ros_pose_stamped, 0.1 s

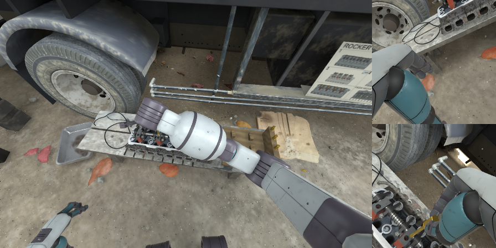R 667 100 626, 4 -1 -100, 100 9 4, 0, tips 23 44 152, 24 73 154, 9 56 78. L 282 423 493, 0 0 -100, -100 0 0, 119, tips 21 13 152, 30 -130 154, 6 -130 154. Base. Head -6 55. Camera 257 -7 1190, 57 -6 -82, -10 -100 0
right_pose: {position: {x: 0.6672, y: 0.1002, z: 0.6264}, orientation: {x: 0.676, y: 0.737, z: 0.010, w: 0.020}}
right_gripper: {position: 0.0004}
right_thumb: {thumb_x: 0.0234, thumb_y: 0.0439, thumb_z: 0.1525}
right_index: {index_x: 0.0241, index_y: 0.0731, index_z: 0.1539}
right_middle: {middle_x: 0.0088, middle_y: 0.0562, middle_z: 0.0784}
left_pose: {position: {x: 0.2821, y: 0.4233, z: 0.4930}, orientation: {x: -0.707, y: 0.707, z: 0.001, w: 0.000}}
left_gripper: {position: 0.1190}
left_thumb: {thumb_x: 0.0214, thumb_y: 0.0135, thumb_z: 0.1519}
left_index: {index_x: 0.0300, index_y: -0.1296, index_z: 0.1536}
left_middle: {middle_x: 0.0058, middle_y: -0.1301, middle_z: 0.1545}
base: {forward: 0.0000, left: 0.0000, turn_left: 0.000}
head: {pan: -0.100, tilt: 0.965}

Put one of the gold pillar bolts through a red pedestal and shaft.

right_pose: {position: {x: 0.6826, y: 0.1522, z: 0.6264}, orientation: {x: 0.646, y: 0.762, z: 0.017, w: 0.021}}
right_gripper: {position: 0.0000}
right_thumb: {thumb_x: 0.0304, thumb_y: 0.0803, thumb_z: 0.1361}
right_index: {index_x: 0.0311, index_y: 0.0402, index_z: 0.1376}
right_middle: {middle_x: 0.0088, middle_y: 0.0562, middle_z: 0.0783}
left_pose: {position: {x: 0.2820, y: 0.4233, z: 0.4930}, orientation: {x: -0.707, y: 0.707, z: 0.000, w: 0.000}}
base: {forward: 0.0000, left: -0.0002, turn_left: 0.000}
